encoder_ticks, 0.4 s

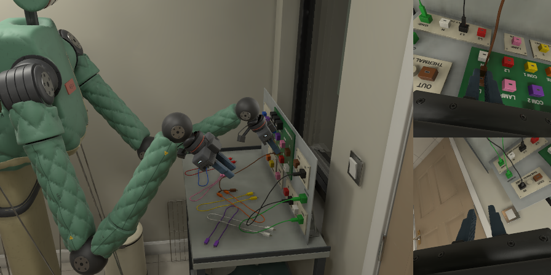R joints 12 19 10 135 17 -102 26, 666 -400 367, 72 -7 -69, 29 93 21, 24. L joints 34 -10 -25 90 -9 -94 25, 893 -90 261, 55 0 -83, 0 100 -1, 10. Torso joints 914. Base. Camera 501 -1434 983, 8 90 -44, 99 -10 -2
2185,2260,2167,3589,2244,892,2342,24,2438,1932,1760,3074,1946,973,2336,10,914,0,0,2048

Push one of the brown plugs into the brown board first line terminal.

2185,2260,2167,3589,2244,892,2342,24,2439,1932,1761,3070,1948,976,2335,0,914,0,0,2048
